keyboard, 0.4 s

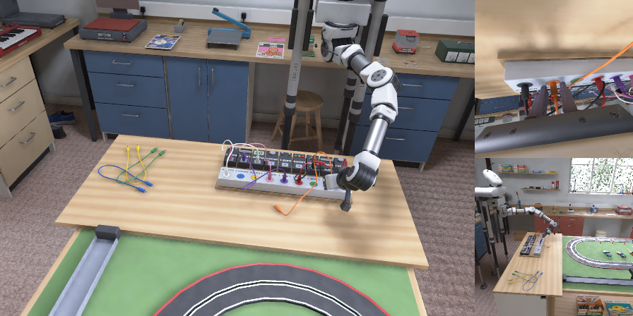R 343 821 1001, -14 69 71, -98 0 -19, 24. Base. Camera 890, 1 58 81, 100 -2 0

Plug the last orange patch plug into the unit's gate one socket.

> r11 s6 e1 z4
